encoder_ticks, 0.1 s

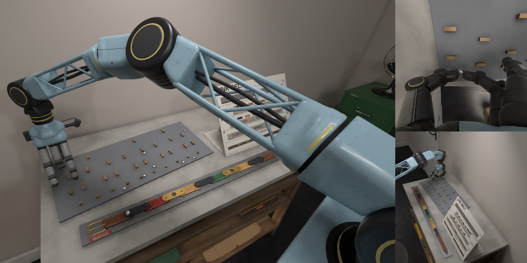R joints 0 78 43 50 -43 69 -137, 898 260 43, -9 1 -100, -98 15 9, 6, tips 0 -17 158, 30 98 175, 0 13 160, -30 105 172. Torso joints 551. Camera 161 298 633, 57 -57 -59, -67 -74 6
2044,2933,2535,2622,1555,2836,489,6,0,-17,158,30,98,175,0,13,160,-30,105,172,551

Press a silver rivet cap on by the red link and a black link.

2057,2913,2534,2661,1557,2824,506,0,0,-12,155,30,96,176,0,5,156,-30,108,170,551
